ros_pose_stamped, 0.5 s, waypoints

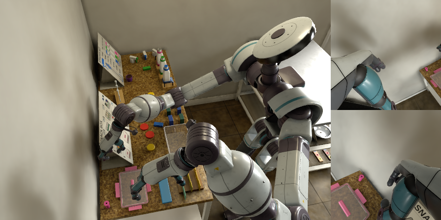R 842 30 253, -3 0 -100, 93 37 -2, 25, tips 24 27 133, 25 90 135, 9 54 93. L 664 446 633, 0 0 -100, -100 0 0, 119, tips 21 14 152, 30 -130 154, 6 -130 154. Base. Camera 707 831 1398, -12 -67 -73, -98 21 -3
right_pose: {position: {x: 0.8415, y: 0.0299, z: 0.2531}, orientation: {x: -0.562, y: -0.827, z: 0.006, w: 0.013}}
right_gripper: {position: 0.0247}
right_thumb: {thumb_x: 0.0239, thumb_y: 0.0270, thumb_z: 0.1331}
right_index: {index_x: 0.0248, index_y: 0.0900, index_z: 0.1351}
right_middle: {middle_x: 0.0088, middle_y: 0.0543, middle_z: 0.0927}
left_pose: {position: {x: 0.6638, y: 0.4461, z: 0.6331}, orientation: {x: -0.707, y: 0.707, z: 0.002, w: 0.000}}
left_gripper: {position: 0.1190}
left_thumb: {thumb_x: 0.0214, thumb_y: 0.0135, thumb_z: 0.1519}
left_index: {index_x: 0.0299, index_y: -0.1296, index_z: 0.1536}
left_middle: {middle_x: 0.0058, middle_y: -0.1301, middle_z: 0.1545}
base: {forward: 0.0000, left: 0.0000, turn_left: 0.000}

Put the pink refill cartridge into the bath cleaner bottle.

right_pose: {position: {x: 0.9092, y: 0.1479, z: 0.2057}, orientation: {x: -0.449, y: -0.894, z: 0.000, w: -0.001}}
right_thumb: {thumb_x: 0.0240, thumb_y: 0.0264, thumb_z: 0.1338}
right_index: {index_x: 0.0243, index_y: 0.0902, index_z: 0.1350}
right_middle: {middle_x: 0.0088, middle_y: 0.0540, middle_z: 0.0923}
left_pose: {position: {x: 0.6637, y: 0.4463, z: 0.6329}, orientation: {x: -0.707, y: 0.707, z: 0.001, w: 0.000}}
